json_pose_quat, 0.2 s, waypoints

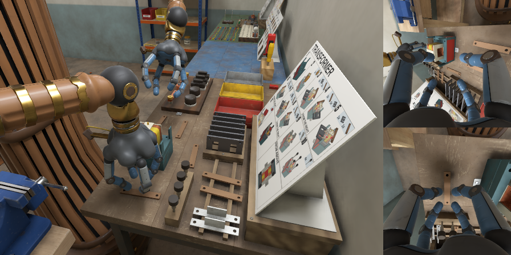R 507 -215 61, 0 0 -100, 60 80 0, 38, tips 0 -29 179, 29 0 179, 0 29 179, -29 0 179. L 447 103 184, 6 -71 -71, -75 44 -50, 90, tips 0 55 179, 55 0 179, 0 -55 179, -55 0 179. Base. Camera 788 -573 542, -27 77 -58, 95 32 0
{"right": {"position": [0.507, -0.215, 0.061], "rotation": [0.001, 0.318, 0.948, -0.001], "gripper": 0.038, "thumb": [0.000, -0.029, 0.179], "index": [0.029, 0.000, 0.179], "middle": [0.000, 0.029, 0.179], "ring": [-0.029, 0.000, 0.179]}, "left": {"position": [0.447, 0.103, 0.184], "rotation": [0.131, 0.390, -0.837, 0.360], "gripper": 0.090, "thumb": [0.000, 0.055, 0.179], "index": [0.055, 0.000, 0.179], "middle": [0.000, -0.055, 0.179], "ring": [-0.055, 0.000, 0.179]}, "base": [0.000, 0.000, 0.000]}

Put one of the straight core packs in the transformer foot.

{"right": {"position": [0.506, -0.215, 0.044], "gripper": 0.039, "thumb": [0.000, -0.029, 0.178]}, "left": {"position": [0.447, 0.103, 0.185], "thumb": [0.000, 0.054, 0.179], "middle": [0.000, -0.055, 0.178], "ring": [-0.054, 0.000, 0.179]}}
